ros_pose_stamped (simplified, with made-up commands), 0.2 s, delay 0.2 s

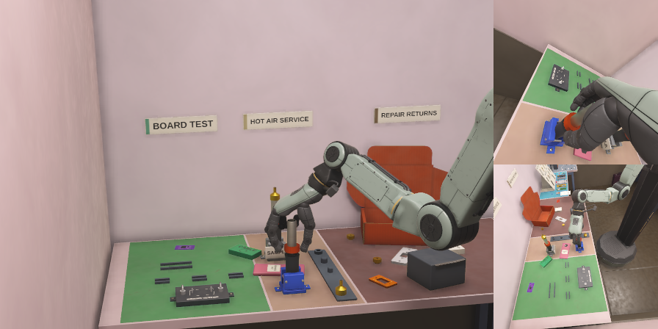R 663 139 122, 1 0 -100, 67 74 0, 45, tips 19 24 149, 31 88 150, 8 88 150, -13 48 79. Camera -679 993 733, 85 -46 -24, -48 -88 -2
pose: {position: {x: 0.6631, y: 0.1388, z: 0.1223}, orientation: {x: 0.361, y: 0.933, z: 0.001, w: 0.004}}
gripper: {position: 0.0446}
thumb: {thumb_x: 0.0192, thumb_y: 0.0243, thumb_z: 0.1489}
index: {index_x: 0.0309, index_y: 0.0883, index_z: 0.1504}
middle: {middle_x: 0.0080, middle_y: 0.0878, middle_z: 0.1500}
ring: {ring_x: -0.0134, ring_y: 0.0479, ring_z: 0.0794}

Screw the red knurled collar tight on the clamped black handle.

pose: {position: {x: 0.6630, y: 0.1380, z: 0.1220}, orientation: {x: 0.047, y: 0.999, z: 0.001, w: -0.001}}
gripper: {position: 0.0443}
thumb: {thumb_x: 0.0190, thumb_y: 0.0239, thumb_z: 0.1490}
index: {index_x: 0.0309, index_y: 0.0881, index_z: 0.1503}
middle: {middle_x: 0.0080, middle_y: 0.0877, middle_z: 0.1500}
ring: {ring_x: -0.0134, ring_y: 0.0479, ring_z: 0.0793}
